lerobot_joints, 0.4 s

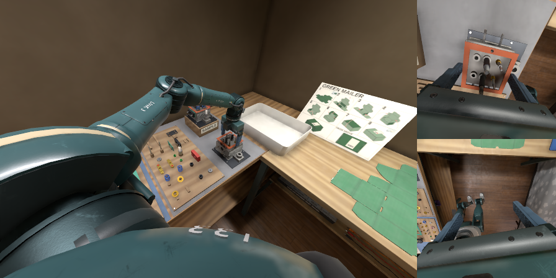R joints -13 132 40 98 -46 102 -148, 367 -310 493, 0 0 -100, 0 -100 0, 110. L joints 89 31 -117 53 -74 68 4, 596 299 91, 0 0 -100, -26 -96 0, 99. Torso joints 475. Base. Head 38 42. Camera 95 51 580, 58 46 -67, 62 -79 0
{"right_j1.pos": -13.0, "right_j2.pos": 131.5, "right_j3.pos": 39.8, "right_j4.pos": 97.7, "right_j5.pos": -46.1, "right_j6.pos": 101.8, "right_j7.pos": -147.7, "right_grip.pos": 100, "left_j1.pos": 89.0, "left_j2.pos": 30.7, "left_j3.pos": -116.7, "left_j4.pos": 52.8, "left_j5.pos": -73.6, "left_j6.pos": 68.3, "left_j7.pos": 3.8, "left_grip.pos": 90, "t1.pos": 475.0, "forward.pos": 0.0, "left.pos": 0.0, "turn_left.pos": 0.0, "pan.pos": 38.0, "tilt.pos": 42.1}

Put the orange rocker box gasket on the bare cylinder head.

{"right_j1.pos": -13.0, "right_j2.pos": 131.5, "right_j3.pos": 39.8, "right_j4.pos": 97.7, "right_j5.pos": -46.1, "right_j6.pos": 101.8, "right_j7.pos": -147.7, "right_grip.pos": 100, "left_j1.pos": 87.3, "left_j2.pos": 30.0, "left_j3.pos": -116.8, "left_j4.pos": 51.5, "left_j5.pos": -74.1, "left_j6.pos": 66.8, "left_j7.pos": 3.6, "left_grip.pos": 88, "t1.pos": 475.0, "forward.pos": 0.0, "left.pos": 0.0, "turn_left.pos": 0.0, "pan.pos": 37.9, "tilt.pos": 42.0}
